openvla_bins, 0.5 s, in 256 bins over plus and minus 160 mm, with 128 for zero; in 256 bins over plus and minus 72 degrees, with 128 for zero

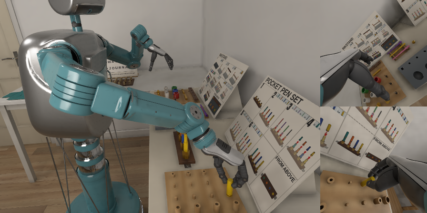R 198 210 583, 14 92 36, 88 6 -48, 9, tips 16 35 124, 24 58 125, 7 59 125. L 4 -214 1159, 7 91 40, -100 7 0, 96, tips 15 12 123, 21 -106 124, 4 -106 125. Base. Camera 492, -7 -91 -40

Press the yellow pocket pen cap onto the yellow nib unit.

125 102 120 128 128 128 0 128 128 128 128 128 128 128 128 128 128 128 128 128 128 128 255 128 128 128 128 128 128 128 128 128 128 128 128
